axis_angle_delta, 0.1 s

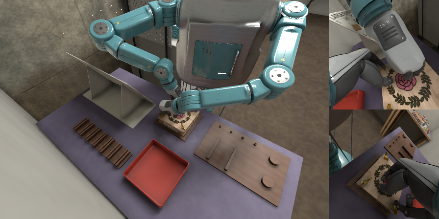R 320 -143 55, -8 -21 -97, 34 91 -23, 5, tips 15 32 124, 16 60 124, 6 44 75. L 382 -163 65, -21 4 -98, 17 99 0, 22, tips 15 -22 125, 14 -74 125, 6 -44 74. Base. Camera 830 -55 656, -61 -18 -77, -25 97 -3

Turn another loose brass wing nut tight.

right position: 0.0 -0.2 -1.0; rotation: -0.86 0.50 -0.06 0.8; gripper: 1.9; thumb: 0.0 0.0 -0.1; index: -0.4 2.8 0.3; middle: -0.1 0.0 -0.1
left position: 0.4 2.1 2.1; rotation: 0.76 -0.66 0.00 2.5; gripper: 2.3; thumb: 0.0 0.0 0.0; index: -0.6 0.0 -0.1; middle: 0.0 0.0 0.0
